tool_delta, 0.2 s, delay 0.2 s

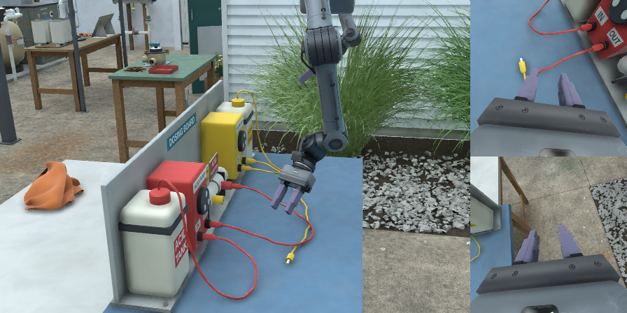R 298 533 2387, -69 70 18, 26 0 97, 40. L 124 689 1397, -49 67 -55, -76 -2 65, 40. Base. Camera 810, -1 35 94, 100 2 0

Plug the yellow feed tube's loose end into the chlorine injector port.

R500500500500500500500 L497443551526501479500 B500500500
